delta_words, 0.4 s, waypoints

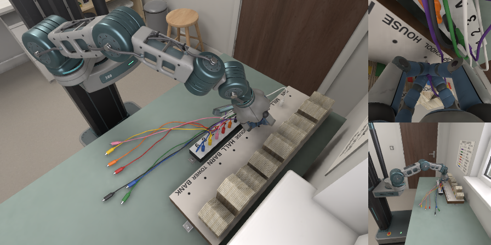R 226 583 441, 49 85 19, 58 -48 65, 6, tips 0 -11 154, 8 0 153, 0 15 157, -16 0 157. Camera 1404, -4 80 60, 100 5 0

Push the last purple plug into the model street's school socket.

R down 14 tipaway 0 close 6t500516490i477500482m500468478r532500479
